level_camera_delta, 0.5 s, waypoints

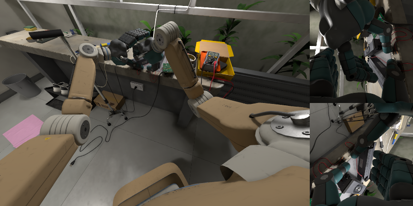R -58 328 608, -39 70 60, -48 -71 51, 70, tips 0 -50 180, 43 46 184, 14 46 184, -14 46 184, -43 46 184. L -83 277 610, 79 20 58, -11 98 -19, 156, tips 0 96 181, 43 -93 184, 14 -93 184, -14 -93 184, -43 -93 184. Camera 390, 0 78 63, 100 0 0

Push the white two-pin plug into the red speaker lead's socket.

R500503500500500500499t500500500i500500500m500500500r500500500l500500500 L500502500500500500500t500504498i500499500m500499500r500499500l500499500
